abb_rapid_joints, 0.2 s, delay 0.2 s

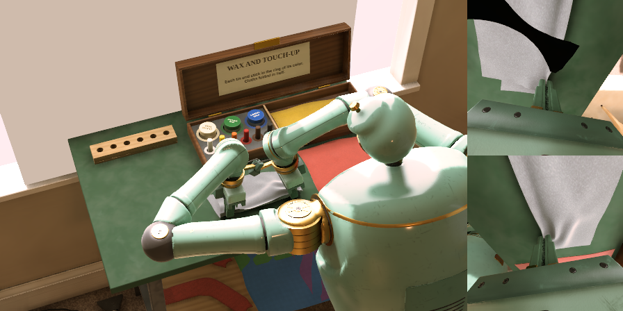R joints 118 -21 -93 82 141 -120 53, 391 141 818, 0 -21 -98, 100 0 1, 3. L joints 99 81 -72 140 134 -122 10, 390 327 818, -1 5 -100, -100 1 1, 3. Torso joints 129. Base. Camera -755 707 2272, 66 -23 -72, -34 -94 -2
T_ROB_R: MoveAbsJ [118.2,-21.0,-93.1,81.6,141.2,-119.7,53.1], vmax, fine, tool0;
T_ROB_R: g_MoveTo 2.6;
T_ROB_L: MoveAbsJ [98.6,81.2,-72.3,140.2,134.3,-121.7,10.0], vmax, fine, tool0;
T_ROB_L: g_MoveTo 2.6;
Set_torso [129.3];
Set_base [0.0,0.0,0.0];

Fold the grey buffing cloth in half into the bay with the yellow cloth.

T_ROB_R: MoveAbsJ [118.0,-21.0,-93.1,81.6,141.1,-119.6,53.0], vmax, fine, tool0;
T_ROB_R: g_MoveTo 0.0;
T_ROB_L: MoveAbsJ [98.6,81.1,-72.3,140.0,134.2,-121.7,9.9], vmax, fine, tool0;
T_ROB_L: g_MoveTo 17.6;
